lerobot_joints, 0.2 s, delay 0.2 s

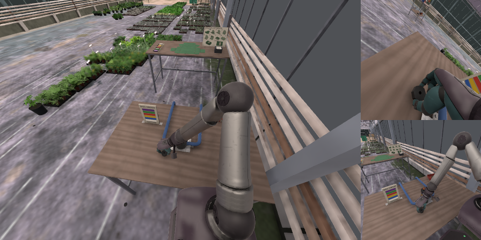R joints -6 46 28 116 -103 -14 41, 371 295 40, 1 1 -100, 6 100 1, 20, tips 15 22 124, 14 70 125, 7 44 64, -10 41 57, -21 41 52. Torso joints 745. Base. Camera 21 161 778, 66 5 -75, 8 -100 0
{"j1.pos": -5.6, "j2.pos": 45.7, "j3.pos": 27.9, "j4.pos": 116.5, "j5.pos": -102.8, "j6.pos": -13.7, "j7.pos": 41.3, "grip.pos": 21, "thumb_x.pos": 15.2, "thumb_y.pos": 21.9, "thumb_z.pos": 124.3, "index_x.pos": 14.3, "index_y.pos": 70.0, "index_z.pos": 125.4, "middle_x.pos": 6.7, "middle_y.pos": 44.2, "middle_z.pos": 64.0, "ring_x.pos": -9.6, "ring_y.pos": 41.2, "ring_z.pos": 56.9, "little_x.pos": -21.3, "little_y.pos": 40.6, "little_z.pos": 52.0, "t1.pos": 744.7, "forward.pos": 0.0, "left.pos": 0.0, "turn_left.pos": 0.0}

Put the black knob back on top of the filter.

{"j1.pos": -16.4, "j2.pos": 34.4, "j3.pos": 13.0, "j4.pos": 109.9, "j5.pos": -130.7, "j6.pos": -39.8, "j7.pos": 61.4, "grip.pos": 5, "thumb_x.pos": 17.1, "thumb_y.pos": 45.9, "thumb_z.pos": 118.3, "index_x.pos": 18.1, "index_y.pos": 47.9, "index_z.pos": 118.4, "middle_x.pos": 6.7, "middle_y.pos": 45.0, "middle_z.pos": 62.8, "ring_x.pos": -10.1, "ring_y.pos": 43.6, "ring_z.pos": 55.6, "little_x.pos": -21.2, "little_y.pos": 41.3, "little_z.pos": 51.5, "t1.pos": 744.7, "forward.pos": 0.2, "left.pos": 0.1, "turn_left.pos": 0.0}
